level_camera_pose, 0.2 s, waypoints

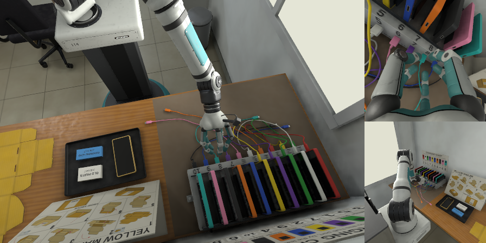R 120 699 181, 15 62 -77, -97 24 1, 37, tips 0 -26 147, 25 -8 147, 16 21 146, -16 21 146, -25 -8 146. Base. Camera 1599, -2 92 39, 100 2 0
R530675295515562423403524501037t500500500i500500500m500500500r500500500l500500500 B500500500

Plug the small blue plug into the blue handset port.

R529672296513562423406532510044t500495500i505498500m503505500r497504500l495498500
